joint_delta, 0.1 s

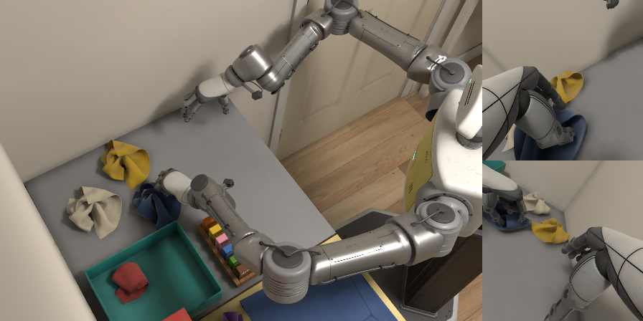R joints 78 47 -72 102 54 -55 52, 741 -45 123, 12 7 -99, 86 49 14, 104, tips 9 -10 133, 25 112 135, 6 112 136, -11 113 131. L joints 85 57 -95 88 -150 25 -100, 789 177 31, 40 -14 -90, -86 29 -43, 21, tips 14 -25 134, 17 -77 135, 7 -47 80, -11 -43 71. Torso joints 576. Base. Camera 452 919 1504, 9 -52 -85, -96 -26 6

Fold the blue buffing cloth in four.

Rt500501500i500501500m500500500r500500499 L479503527508467508512497t501498500i500503500m500500501r500499500 B500500500
